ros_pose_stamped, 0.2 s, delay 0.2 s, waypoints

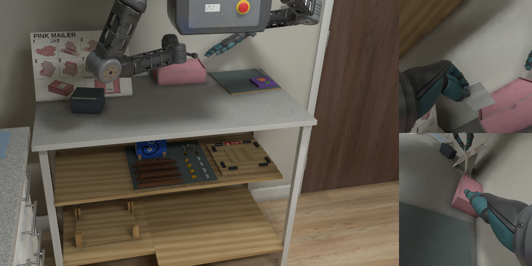R 528 -238 1000, 1 5 -100, 19 98 5, 30, tips 56 104 74, 27 144 97, 4 154 102, -17 145 97. L 437 70 1098, 74 1 -67, -67 0 -74, 0, tips 15 -41 123, 21 -52 125, 4 -52 124, -13 -49 121. Base. Camera -1502 486 1732, 85 -25 -47, -26 -96 4
right_pose: {position: {x: 0.5280, y: -0.2382, z: 0.9996}, orientation: {x: 0.097, y: 0.995, z: 0.024, w: 0.001}}
right_gripper: {position: 0.0296}
right_thumb: {thumb_x: 0.0556, thumb_y: 0.1040, thumb_z: 0.0743}
right_index: {index_x: 0.0268, index_y: 0.1435, index_z: 0.0968}
right_middle: {middle_x: 0.0043, middle_y: 0.1536, middle_z: 0.1017}
right_ring: {ring_x: -0.0174, ring_y: 0.1451, ring_z: 0.0972}
left_pose: {position: {x: 0.4371, y: 0.0705, z: 1.0978}, orientation: {x: -0.647, y: 0.645, z: -0.285, w: 0.289}}
left_gripper: {position: 0.0000}
left_thumb: {thumb_x: 0.0151, thumb_y: -0.0410, thumb_z: 0.1233}
left_index: {index_x: 0.0207, index_y: -0.0519, index_z: 0.1246}
left_middle: {middle_x: 0.0042, middle_y: -0.0522, middle_z: 0.1244}
left_ring: {ring_x: -0.0127, ring_y: -0.0493, ring_z: 0.1207}
base: {forward: 0.0000, left: 0.0000, turn_left: 0.000}

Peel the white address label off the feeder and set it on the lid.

right_pose: {position: {x: 0.5275, y: -0.2379, z: 0.9997}, orientation: {x: 0.098, y: 0.995, z: 0.023, w: 0.002}}
right_gripper: {position: 0.0307}
right_thumb: {thumb_x: 0.0554, thumb_y: 0.1037, thumb_z: 0.0742}
right_index: {index_x: 0.0269, index_y: 0.1439, index_z: 0.0971}
right_middle: {middle_x: 0.0043, middle_y: 0.1535, middle_z: 0.1018}
right_ring: {ring_x: -0.0171, ring_y: 0.1453, ring_z: 0.0974}
left_pose: {position: {x: 0.5103, y: -0.0002, z: 1.0908}, orientation: {x: -0.631, y: 0.633, z: -0.318, w: 0.315}}
left_thumb: {thumb_x: 0.0151, thumb_y: -0.0496, thumb_z: 0.1208}
left_index: {index_x: 0.0207, index_y: -0.0454, index_z: 0.1222}
left_middle: {middle_x: 0.0041, middle_y: -0.0482, middle_z: 0.1225}
left_ring: {ring_x: -0.0121, ring_y: -0.0487, ring_z: 0.1202}
base: {forward: 0.0000, left: 0.0004, turn_left: 0.000}
